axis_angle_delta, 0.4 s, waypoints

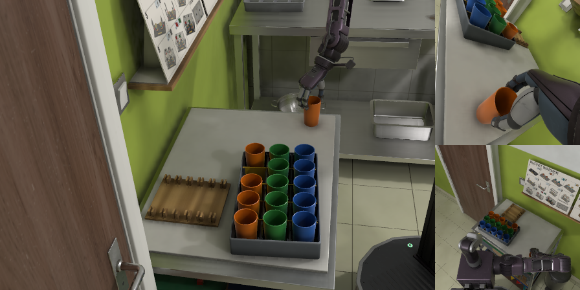R 312 -344 89, 0 0 -100, 99 13 0, 48, tips 13 8 105, 20 67 106, 5 69 105, -8 34 54, -18 33 48. Base. Camera 1116 811 934, -31 -76 -58, -90 42 -7

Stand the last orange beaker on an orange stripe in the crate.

position: 1.1 0.5 4.7; gripper: 3.2; thumb: 0.1 1.5 -0.2; index: -0.1 -1.0 -0.2; middle: 0.0 -0.8 -0.1; ring: 0.0 0.0 -0.3; little: 0.0 0.1 -0.3
base: 0.0 0.0 0.0
